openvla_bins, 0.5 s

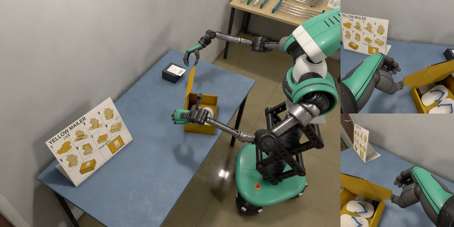R 132 -308 1909, -7 98 17, -99 -10 12, 28, tips 15 25 124, 21 69 125, 4 69 125, -12 69 122, -27 71 109. L 66 7 1624, 11 8 99, 99 9 -11, 28, tips 15 -25 124, 21 -68 126, 4 -68 125, -12 -68 122, -28 -71 109. Base. Camera 1462, 0 -67 -74

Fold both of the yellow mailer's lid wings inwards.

125 163 134 128 127 129 43 128 133 128 128 122 128 128 121 128 128 119 128 128 120 128 132 131 164 128 128 128 33 128 122 128 128 138 127 128 135 127 128 136 128 128 135 128 128 128 128
